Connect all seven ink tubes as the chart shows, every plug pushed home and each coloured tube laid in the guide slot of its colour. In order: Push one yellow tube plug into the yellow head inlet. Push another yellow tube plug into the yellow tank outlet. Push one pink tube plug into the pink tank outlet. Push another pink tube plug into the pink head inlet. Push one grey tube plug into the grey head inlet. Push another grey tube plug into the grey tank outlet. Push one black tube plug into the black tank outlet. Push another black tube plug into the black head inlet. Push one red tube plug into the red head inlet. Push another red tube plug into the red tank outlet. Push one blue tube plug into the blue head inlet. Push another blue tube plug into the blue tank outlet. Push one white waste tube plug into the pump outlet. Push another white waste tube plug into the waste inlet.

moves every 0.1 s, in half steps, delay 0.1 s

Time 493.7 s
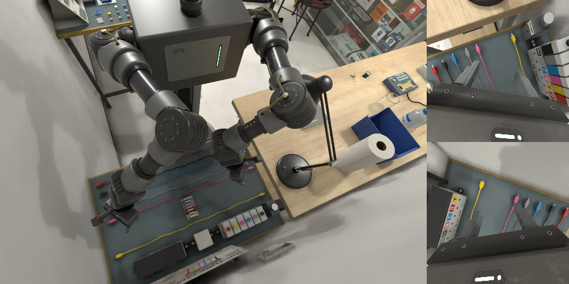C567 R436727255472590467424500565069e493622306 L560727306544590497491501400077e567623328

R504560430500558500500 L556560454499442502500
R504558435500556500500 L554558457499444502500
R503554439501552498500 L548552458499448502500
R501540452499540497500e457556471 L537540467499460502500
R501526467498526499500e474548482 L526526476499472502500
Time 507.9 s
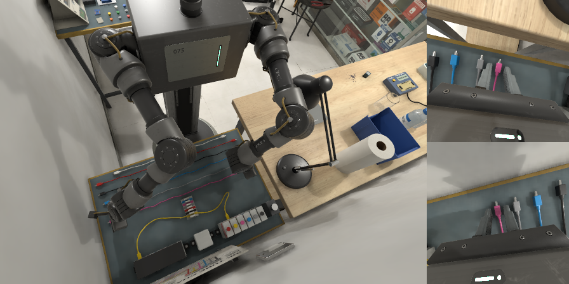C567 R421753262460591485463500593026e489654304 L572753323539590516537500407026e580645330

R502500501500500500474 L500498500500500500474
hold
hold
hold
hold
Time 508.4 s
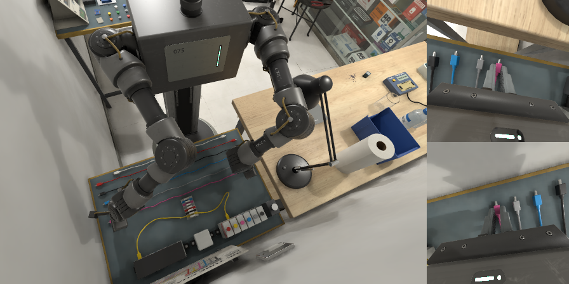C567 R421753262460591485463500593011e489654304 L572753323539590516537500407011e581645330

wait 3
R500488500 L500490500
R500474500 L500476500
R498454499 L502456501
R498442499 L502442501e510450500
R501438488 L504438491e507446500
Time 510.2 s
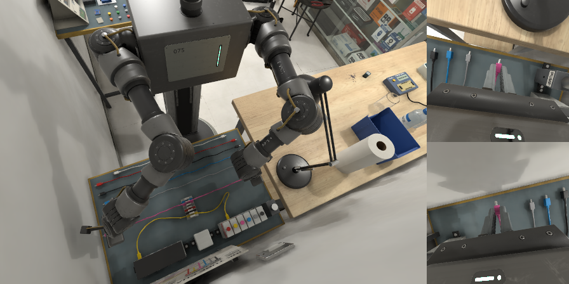C567 R423738250461591484462500593011e487643301 L574738312539591516538500407011e580633329

R498508499 L500506500
R498514499 L500514500
R499528502 L500528500
R500538500500498500500 L500538500
R499546502 L500544500
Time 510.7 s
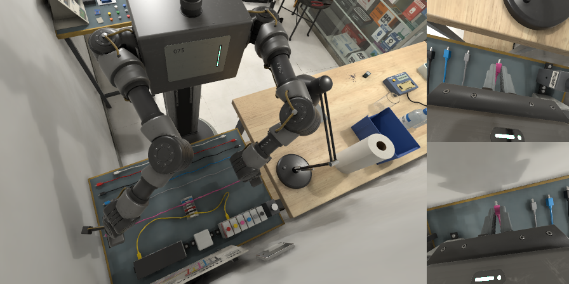C567 R423743250461591484462500592011e486647301 L574743312539591516538500407011e579637329

R500542500500498500500 L498542499
R505532503500496500500 L494532498498504499500
R511516505500490500500 L488518497500510500500
R520498506498482499500 L483498493500518500500
R524484507498474499500e529488518 L479484488502526501500
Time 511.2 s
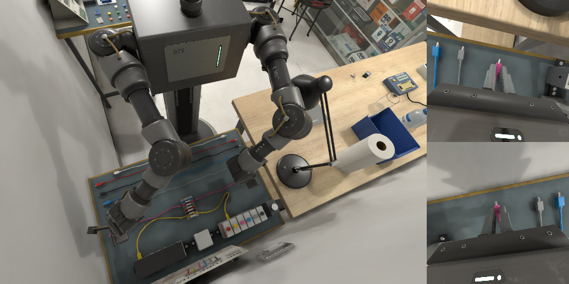C567 R425749250462591481456500590011e487651302 L572749311540590514532500405011e576642329

R532470503497464498500e534478518 L476470481503536502500
R536462500497454498500 L475464476508546503500
R541460497497446498500e532474520 L473460469512552501500
R547464496495442497500e519460511 L470464462513556499500e468472497
R553476493496442495500e509456501 L466472455511558498500e462486496
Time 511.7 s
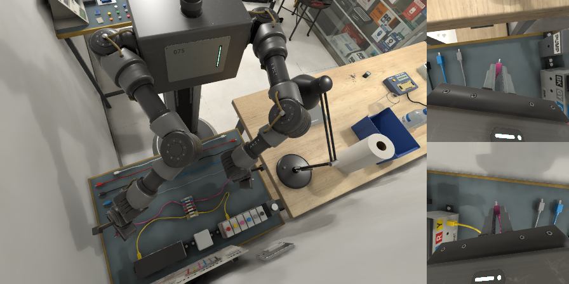C567 R433742250472590468429503570011e493647306 L567742306542590506500506400011e572636328

R560486490497442493500e501464498 L462484450511560498500e467498499
R566494489499442494500e501478498 L461492444509560497500e463508497
R568498489499442494500e498488499 L459498443509558497500e465512498
R570498490499442494500 L459498443508558496500e468520497
R570498490499440494500 L456498443507558493500e471524500
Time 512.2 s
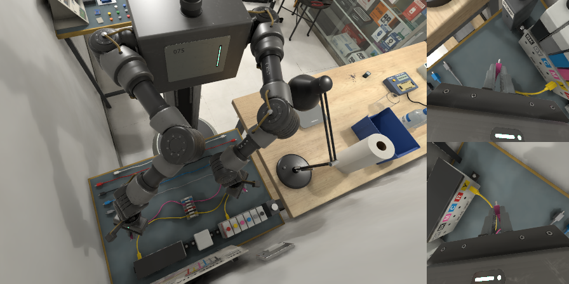C567 R450739248497590457403508524011e494640306 L557739292544590491449517416011e561636327

R568498489499440494500 L459496443507560493500e476526500
R568500489500442493500 L456498443507560493500e477526501
R568498486500442493500 L462496442506558492500e482522502
R564506491502446494500 L463506448503554492500e484528501
R553508490501456496500 L474508456503544492500e491524503
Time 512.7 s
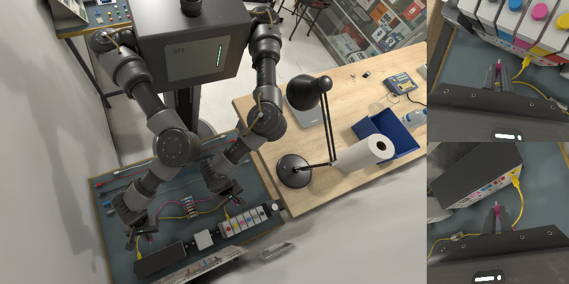C567 R466739245521590462404512476011e491641303 L547738278541588475417525450011e555642327

R540516491502470497500 L484516467503532495500e495526504
R525524493501484498500 L496524481501516498500e498526503
R515526493 L505526489e505528503
R509520494498498499500 L509520494e508524503
R505512493 L508514496e508520503
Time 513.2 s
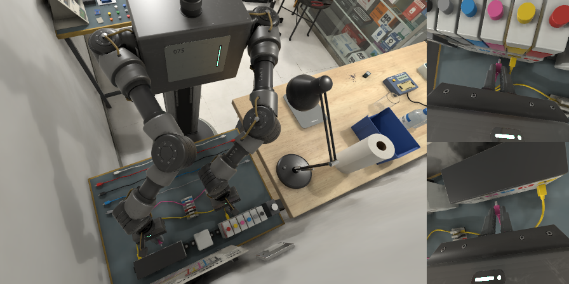C567 R472744243528590466408514462011e488645302 L546743273539587471411527463011e555649328

R503504492500500500500 L506506492e503514502
R502502489 L505502489e501508503
R505500486 L506500485e496508502
R507500483 L507500483498502499500
R509500480 L509498480
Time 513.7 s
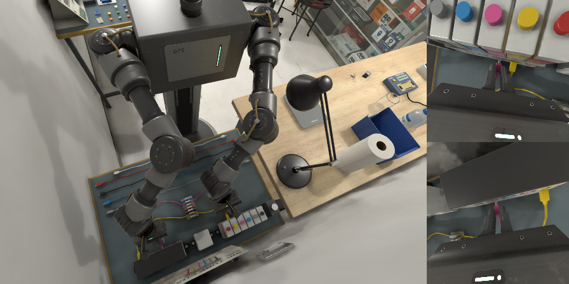C567 R473744241528590466409514462011e487646301 L547744271539587471411527463011e555651328

R511502474 L513498475
R512502472 L512498472e494510501
R511502469 L514498469e499512502
R511502474 L512498472
L510498475496500499500
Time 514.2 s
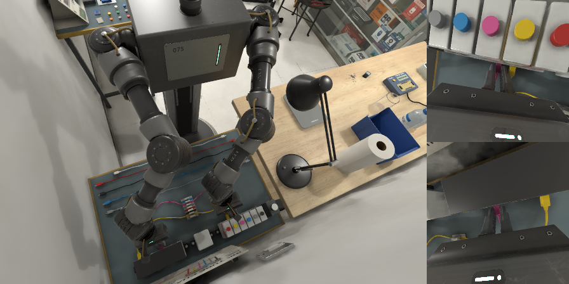C567 R474744239527591467408514462011e485646300 L548744269539588472411528464011e553654329

R507502483 L509498480
R503502488 L505498486
R502502494 L503498492
R500502500 L502498497
L501498498
